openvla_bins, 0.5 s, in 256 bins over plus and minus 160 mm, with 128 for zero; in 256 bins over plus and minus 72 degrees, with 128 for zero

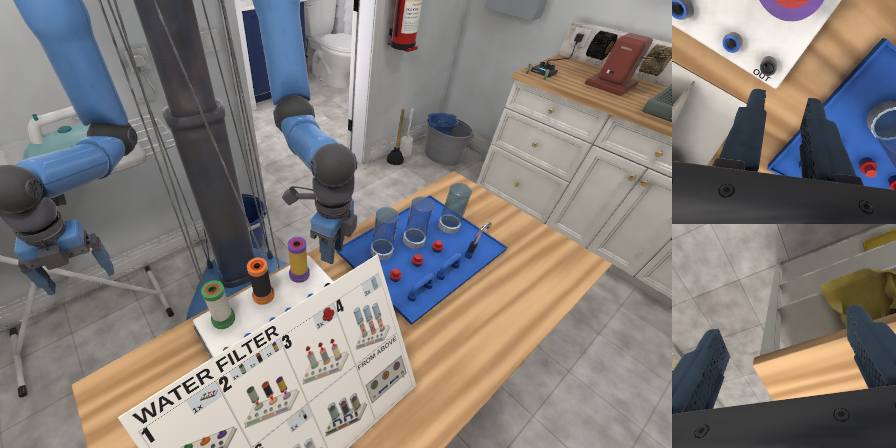R -514 105 710, -2 72 70, 88 -32 35, 94. L -8 58 764, -2 72 70, 46 -61 64, 30. Base. Camera 727, 2 -72 -70

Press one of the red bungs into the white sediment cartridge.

128 128 128 128 128 128 255 188 146 149 129 103 104 82 128 128 128
